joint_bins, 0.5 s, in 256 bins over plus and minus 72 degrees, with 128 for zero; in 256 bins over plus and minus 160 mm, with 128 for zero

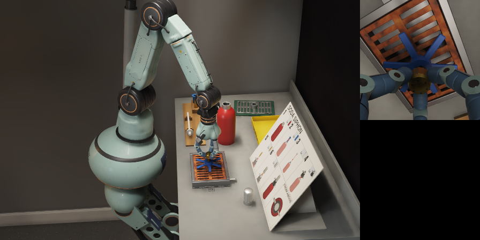R joints 31 6 138 8 29 -161, 253 -161 93, 0 0 -100, -55 83 0, 20, tips 0 -18 146, 15 9 146, -15 9 146. Torso joints 278. Base. Camera 169 -1586 1124, -1 85 -52, 100 -1 -5

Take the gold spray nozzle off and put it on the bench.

137 130 120 129 135 134 9 128 128 128 128 128 128 128 128 128 128 128 128 128
